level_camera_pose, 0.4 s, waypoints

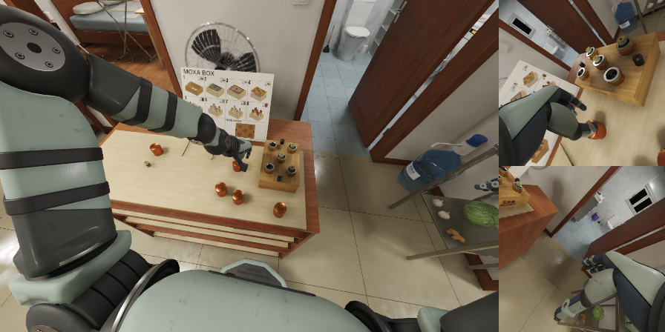R 506 327 128, 0 100 1, 23 -1 97, 81, tips 13 -10 103, 18 89 104, 3 90 105, -11 90 102. L -20 485 373, 0 100 1, -56 1 -83, 16, tips 13 -19 105, 13 -60 105, 5 -36 62, -8 -34 55. Base. Head 11 54. Camera 614, 0 81 58, 100 0 0
R626582282500600501523499597081t500500500i500500500m500500500r500500500 L495621343500600501444501417016t500500500i500500500m500500500r500500500 B500500500 E500500

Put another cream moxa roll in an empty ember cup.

L456626349500600501444501417017t499501500
